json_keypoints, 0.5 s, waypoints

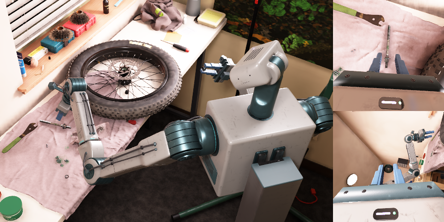R 573 -39 266, -9 94 34, 14 35 -93, 24. L 628 583 82, 25 34 -91, 82 -57 1, 34. Camera -786 614 1435, 68 -25 -69, -29 -96 5
{"right": {"points": [583.7, -151.1, 224.9, 570.1, -46.4, 286.0, 576.4, -31.1, 245.8]}, "left": {"points": [598.3, 541.4, 191.2, 649.9, 567.3, 82.7, 605.9, 597.7, 82.2]}}

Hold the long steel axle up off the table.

{"right": {"points": [589.0, -191.5, 203.2, 582.6, -102.4, 283.9, 582.5, -90.2, 267.9]}, "left": {"points": [597.0, 542.3, 185.1, 648.0, 569.0, 76.4, 604.0, 599.4, 76.4]}}
